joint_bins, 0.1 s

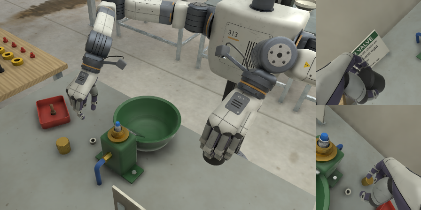R joints 96 66 -97 105 69 -59 41, 589 -315 939, 0 0 -100, 100 9 0, 22, tips 15 21 124, 15 72 125, 7 44 75, -10 40 66, -21 39 60. L joints 105 40 -85 106 75 -81 58, 567 114 1073, 0 0 -100, -99 17 0, 47, tips 15 -13 124, 21 -75 125, 4 -76 125, -13 -69 122, -28 -70 110. Torso joints 626. Base. Camera 962 214 1508, -63 -42 -65, -59 81 5

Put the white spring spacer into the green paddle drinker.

119 127 126 126 119 136 133 59 128 128 128 128 128 128 128 128 128 128 128 128 128 128 128 128 128 128 128 128 128 128 85 128 128 128 128 128 128 128 128 128 129 131 127 128 128 128 128 128 128 128
